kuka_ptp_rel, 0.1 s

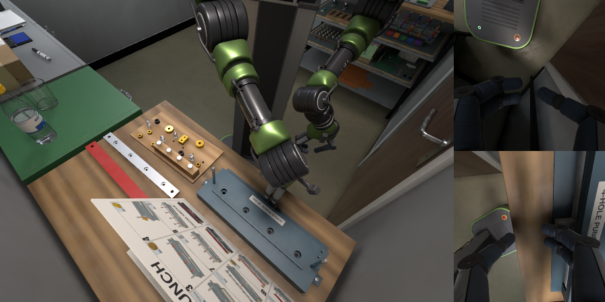R joints -41 28 49 36 -96 62, 420 161 23, 0 0 -100, 92 -39 0, 41, tips 0 -30 146, 12 26 146, -12 29 146. L joints -20 -32 105 -34 -94 -57, 208 241 -27, 0 0 -100, -15 99 0, 20, tips 0 19 129, 12 -17 130, -12 -17 130. Torso joints 767. Base. Camera 733 97 604, -55 -17 -82, -33 95 2

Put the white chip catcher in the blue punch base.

R: PTP_REL {A1 -0.89, A2 -1.48, A3 3.91, A4 -0.09, A5 -1.31, A6 2.07}
R: GRIP(45.4)
R: SET_index({index_x 0.0, index_y 1.0, index_z 0.9})
L: GRIP(19.7)
